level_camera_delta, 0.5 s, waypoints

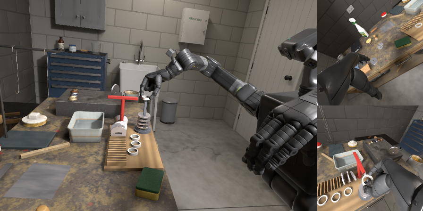R -24 237 828, -28 87 -40, -82 0 57, 21, tips 15 20 124, 15 68 125, 7 44 66, -10 42 59, -21 40 53. L 232 173 302, 0 100 0, 99 0 16, 96, tips 15 12 123, 21 -106 124, 4 -106 125, -13 -107 122, -28 -104 102. Base. Camera 411, 4 32 95, 99 -12 0

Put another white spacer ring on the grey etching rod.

R500544500500500500485t500506499i501495499m500500500r500500499l500501499 L500500500 B500500500
